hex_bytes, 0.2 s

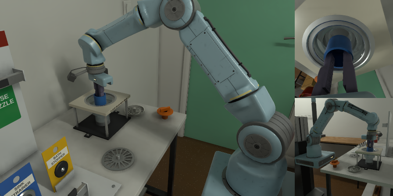R -190 370 773, 0 100 -1, -70 1 72, 17. Camera 508, 0 45 89, 100 0 0

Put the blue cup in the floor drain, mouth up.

80180191B800800800B8A
